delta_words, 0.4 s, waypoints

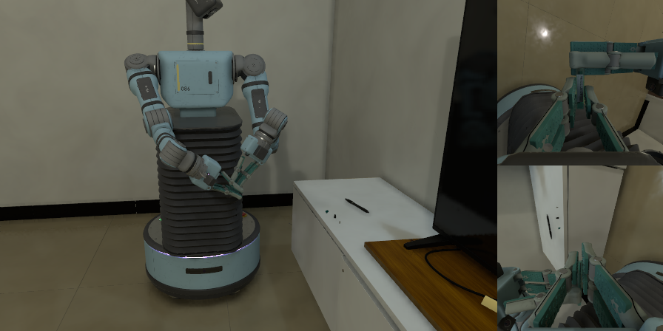R -37 404 1098, 74 59 32, -58 80 -14, 4. L -41 389 1146, -54 81 -22, -74 -59 -32, 11. Camera 963, 0 28 96, 100 0 0

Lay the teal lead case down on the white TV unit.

R away 1 tipaway 0 open 22 L right 0 tipaway 0 close 11
